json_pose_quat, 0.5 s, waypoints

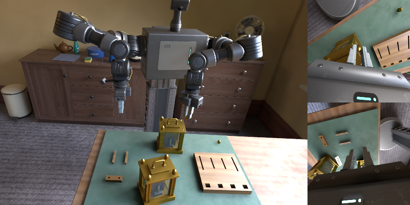R 379 -340 238, 0 0 -100, -99 17 0, 23. L 408 -2 194, 1 0 -100, 79 61 1, 15. Base. Camera 1220 -407 765, -84 22 -50, 22 97 7
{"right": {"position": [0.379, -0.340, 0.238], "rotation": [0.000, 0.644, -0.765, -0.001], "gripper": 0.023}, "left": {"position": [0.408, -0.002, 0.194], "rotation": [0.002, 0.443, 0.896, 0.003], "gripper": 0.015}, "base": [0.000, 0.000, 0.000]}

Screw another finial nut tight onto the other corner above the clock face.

{"left": {"position": [0.404, -0.033, 0.195], "rotation": [0.000, 0.413, 0.911, -0.001], "gripper": 0.000}}
